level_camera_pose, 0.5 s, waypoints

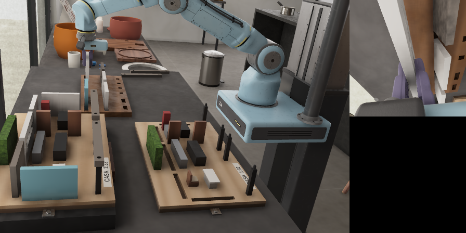R -296 398 1357, 0 100 0, 97 0 22, 11. Base. Camera 508, 4 40 92, 99 -11 0
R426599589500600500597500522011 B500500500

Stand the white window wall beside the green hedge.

R439583569500600500597500523008
